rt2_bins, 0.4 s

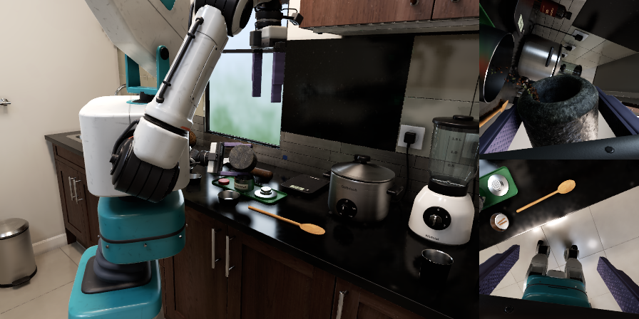R 372 31 432, 0 0 -100, 0 -100 0, 128. L 451 383 141, 76 -64 10, 23 41 88, 104. Base. Camera 45 -776 511, 29 91 -29, 95 -30 2

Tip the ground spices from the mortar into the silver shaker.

0 128 128 128 128 128 128 0 131 133 131 101 144 127 67 128 128 128
